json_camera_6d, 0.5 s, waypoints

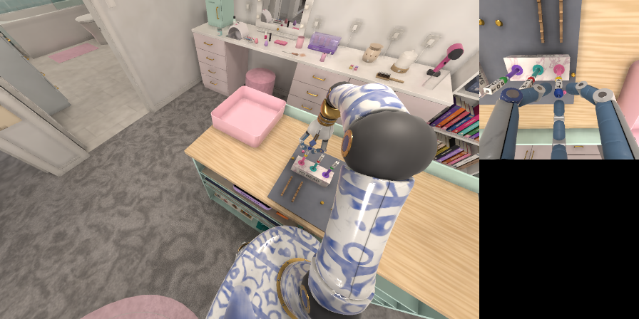R 303 -53 685, 1 56 83, -42 -75 51, 26, tips 0 -22 146, 18 10 146, -18 10 146. Base. Camera 717, 0 -56 -83
{"arm": {"position": [0.303, -0.053, 0.685], "rotation": [-0.906, 0.355, -0.230, -0.423, -0.750, 0.509], "gripper": 0.026, "thumb": [0.000, -0.022, 0.146], "index": [0.018, 0.010, 0.146], "middle": [-0.018, 0.010, 0.146]}, "base": [0.000, 0.000, 0.000]}

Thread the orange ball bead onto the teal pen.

{"arm": {"position": [0.312, -0.061, 0.671], "rotation": [-0.906, 0.355, -0.230, -0.423, -0.750, 0.509], "gripper": 0.029, "thumb": [0.000, -0.022, 0.146], "index": [0.020, 0.011, 0.146], "middle": [-0.019, 0.011, 0.146]}, "base": [0.000, 0.000, 0.000]}
